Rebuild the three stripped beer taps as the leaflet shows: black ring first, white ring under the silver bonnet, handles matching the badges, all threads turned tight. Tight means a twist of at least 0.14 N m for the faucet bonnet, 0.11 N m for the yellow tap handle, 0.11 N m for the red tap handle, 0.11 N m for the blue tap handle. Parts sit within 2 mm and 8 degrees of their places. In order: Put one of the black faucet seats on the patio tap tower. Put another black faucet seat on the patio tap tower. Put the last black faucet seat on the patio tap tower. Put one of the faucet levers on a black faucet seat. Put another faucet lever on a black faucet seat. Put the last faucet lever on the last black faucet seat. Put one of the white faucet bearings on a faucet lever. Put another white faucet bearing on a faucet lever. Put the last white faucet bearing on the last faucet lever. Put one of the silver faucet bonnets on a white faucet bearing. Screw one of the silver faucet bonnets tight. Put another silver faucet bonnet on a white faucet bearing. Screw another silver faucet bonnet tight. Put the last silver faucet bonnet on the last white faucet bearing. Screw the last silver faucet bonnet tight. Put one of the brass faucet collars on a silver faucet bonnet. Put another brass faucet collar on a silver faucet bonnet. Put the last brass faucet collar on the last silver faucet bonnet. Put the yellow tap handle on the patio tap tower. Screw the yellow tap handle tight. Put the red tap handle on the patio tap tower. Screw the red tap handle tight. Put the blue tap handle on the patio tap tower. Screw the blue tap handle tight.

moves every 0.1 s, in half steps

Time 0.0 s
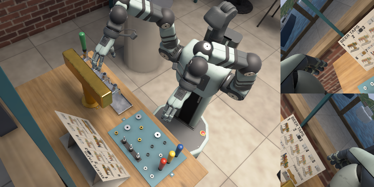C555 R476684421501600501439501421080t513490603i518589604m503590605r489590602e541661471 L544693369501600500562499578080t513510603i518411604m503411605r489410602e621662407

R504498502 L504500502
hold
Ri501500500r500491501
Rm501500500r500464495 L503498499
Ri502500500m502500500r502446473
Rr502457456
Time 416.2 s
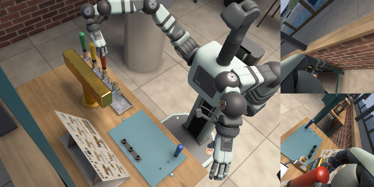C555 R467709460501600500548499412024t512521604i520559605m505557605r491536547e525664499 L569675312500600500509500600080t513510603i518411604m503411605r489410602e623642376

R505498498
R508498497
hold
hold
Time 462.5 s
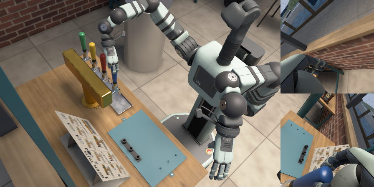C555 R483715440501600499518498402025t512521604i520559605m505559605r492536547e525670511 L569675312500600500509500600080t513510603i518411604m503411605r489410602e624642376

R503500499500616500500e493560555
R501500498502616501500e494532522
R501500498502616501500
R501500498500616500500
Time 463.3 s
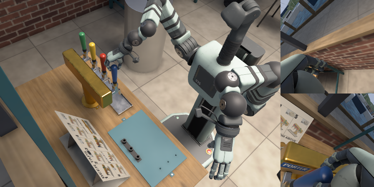C555 R484715440502600499400502500025t512521604i520559605m505559605r492536547e534654497 L569675312500600500509500600080t513510603i518411604m503411605r489410602e624642375

R502502501500614500500t502507499i500496499e578432326
R502502501499596502500t501502500i500499500m500499500e560470349
R502502501499572502500t500499500i500501500m500501500e541494384
R501500503498542499500
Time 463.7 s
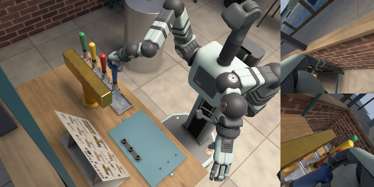C555 R484715439501600499424501565027t512520605i520559605m505560605r492536547e548645466 L569676311500600500509500600080t513510603i518411604m503411605r489410602e623642375

Ri500501500m500501500
R500500504498488499500t500499500i500501500m500501500
R499500502500466500500t500497500i500503500m500503500
R502498501500434500500t501494500i500505500m500505500r500499502
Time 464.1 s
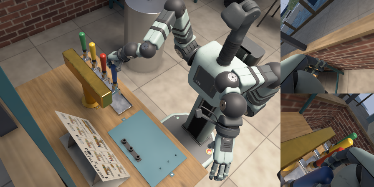C555 R483716440502600499421502561030t512518605i520561605m505561605r492536547e549644468 L569675311500600500509500600080t513510603i518411604m503411605r489410602e624642376

R502498501500410500500t501495500i500504500m500504500r500499504e498492610
R502498501500406500500m500501500r500500505e479512625
R500500500498410499500t500499500r500499505e447544632
R500500500498408499500r500499504e425576637
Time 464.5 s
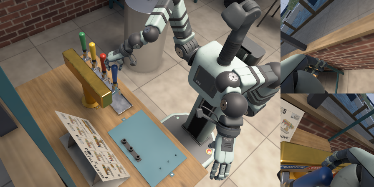C555 R484715439502600499400502498038t513514605i520565605m505564605r492535552e544647494 L569675312500600500509500600080t513510603i518411604m503411605r489410602e624642376

R500500500500398500500r500499503e425600631
R502500501500390500500e435612606
R503498499500386500500r500500501e436614571
R503498499502384501500e440598531
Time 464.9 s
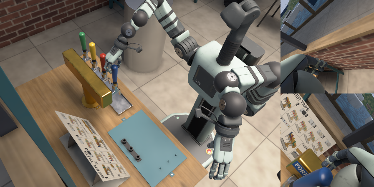C555 R483715439502600499433500426038t513513605i520565605m505564605r492534555e529670517 L569675312500600500509500600080t513510603i518411604m503411605r489410602e623642375

R504500502502384501500
R504500500500382500500e474504467
R505498498499382502500
R505500498500384500500t500503500i500497500m500497500
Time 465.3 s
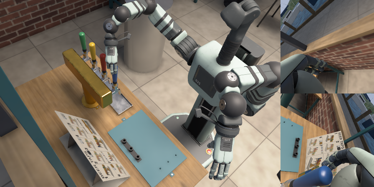C555 R483715440501600499514499401038t513513605i520565605m505564605r492534555e523674512 L569675312500600500509500600080t513510603i518411604m503411605r489410602e624642375

R505500498500390500500t500507500i500493500m500494500
R505496498497410501500t500510500i500490500m500491500
R504494500497452501500t500511500i500492500m500490500
R505496503500486500500t500499500i500499500m500495500
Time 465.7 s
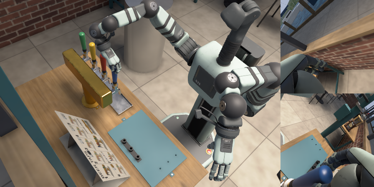C555 R483715439501600498569498428026t512519605i521558606m505557606r492534555e523662490 L569676311500600500509500600080t513510603i518411604m503411605r489410602e624642375

Rt500504499i499497499m500499499
Rt501510497i499495498m500499498r500500498
hold
Rt501511498i499494499m500496499r500500497
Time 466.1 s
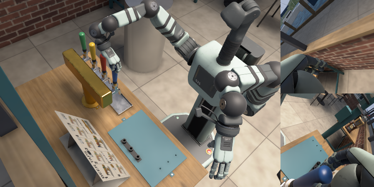C555 R483715440501600498570498428025t512520605i520558605m505557605r492534554e523662489 L569675312500600500509500600080t513510603i518411604m503411605r489410602e624642376

Rt501509498
R505496498r500500498
Rr500500498
hold
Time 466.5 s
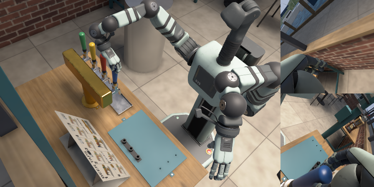C555 R483715440501600499570498428025t512519605i520558606m505556605r492534551e523662489 L569675312500600500509500600080t513510603i518411604m503411605r489410602e624642376

Rt501510498r500500498
hold
R503498499500522500500
R503500499500548500500r500501498
R503500504500578500500
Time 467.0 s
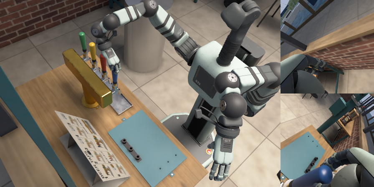C555 R483715439501600499556498417025t512519605i520558606m505557605r492534549e522665496 L569676311500600500509500600080t513510603i518411604m503411605r489410602e624642375

R502498505500602500500
R500498504500614500500
R500498500500616500500t502511498r500501499
R502498496502618501500t502512497i499493498m500495498
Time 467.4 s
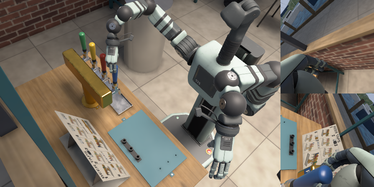C555 R483715440502600499479499402025t512519605i520558606m505557605r492535547e523678517 L569675312500600500509500600080t513510603i518411604m503411605r489410602e624642375

R502498496502618501500t502513497i499492498
R502498496499616502500
R503498499499616502500
R503498499500616500500t502511498i499494499e539392406
